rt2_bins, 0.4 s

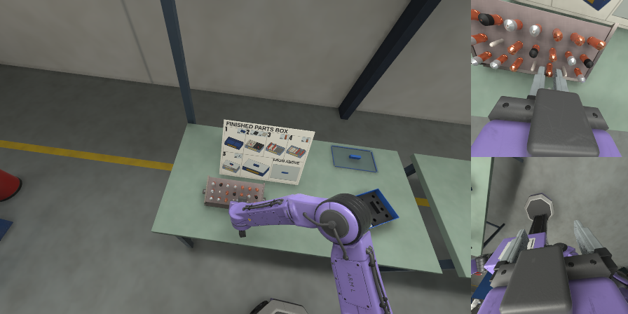R 353 -235 1441, 0 0 -100, 0 -100 0, 94. L 110 737 934, 33 38 -87, 76 -65 0, 21. Base. Camera -107 539 1795, 33 41 -85, 83 -56 5

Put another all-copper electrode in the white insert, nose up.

0 128 128 128 128 128 128 0 130 130 124 128 128 128 198 128 128 128
